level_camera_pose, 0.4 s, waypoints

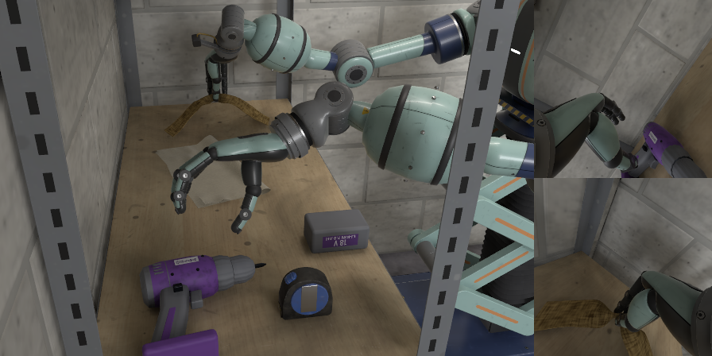R -131 462 1314, -6 100 -3, -30 1 95, 0, tips 14 35 125, 22 47 125, 4 49 125, -13 47 122. L -76 395 638, -36 83 -43, 92 39 -2, 66, tips 14 -7 124, 21 -87 125, 4 -87 125, -12 -88 122. Camera 534, 0 47 88, 100 0 0
R467615578494600497470501595000t500500500i500500500m500500500r500500500 L481599410464583457592539498066t500500500i500500500m500500500r500500500

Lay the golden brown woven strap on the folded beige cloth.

R467597571490599497436495577000t504526490i496486494m500493496r500501500 L481599410464583458592539498066
